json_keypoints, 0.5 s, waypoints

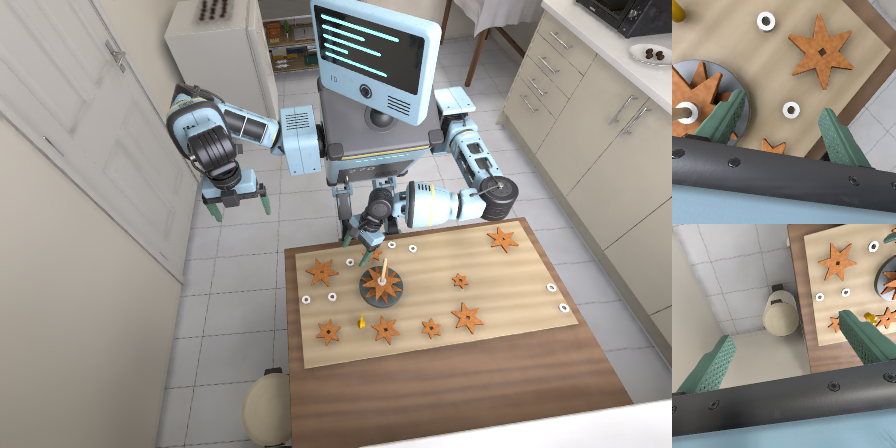R 392 -407 1153, 0 0 -100, 0 100 0, 110. L 395 -129 873, 20 -40 -89, -89 -46 0, 78. Base. Camera 899 -219 1769, -57 4 -82, 14 99 -5
{"right": {"points": [391.9, -406.7, 1272.5, 391.9, -471.8, 1152.6, 391.9, -341.8, 1152.4]}, "left": {"points": [370.7, -81.5, 980.6, 351.6, -151.8, 873.3, 438.8, -106.5, 873.1]}, "base": [0.0, 0.0, 0.000]}

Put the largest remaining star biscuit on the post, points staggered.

{"right": {"points": [391.8, -406.9, 1272.2, 391.9, -471.9, 1152.2, 391.9, -341.9, 1152.2]}, "left": {"points": [363.3, -161.1, 930.5, 339.9, -220.3, 817.5, 426.1, -173.0, 817.6]}, "base": [-0.1, 0.0, 0.000]}
